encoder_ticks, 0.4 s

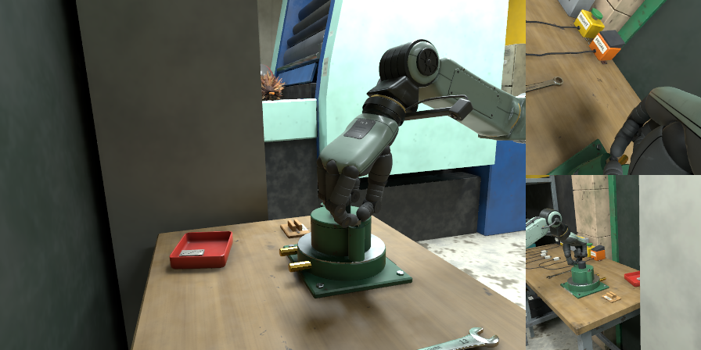R joints -11 21 93 5 -77 -17, 690 154 917, 5 -9 -99, 89 46 0, 0, tips 22 42 128, 24 69 131, 8 53 80, -13 50 71. Torso joints 693. Camera 896 643 1110, -14 -97 -21, -99 15 -5
1918,2289,3105,2105,1172,1852,0,22,42,128,24,69,131,8,53,80,-13,50,71,693

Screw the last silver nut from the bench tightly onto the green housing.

1830,2298,3087,1830,1129,2268,0,22,49,125,25,62,127,8,54,77,-13,51,68,693
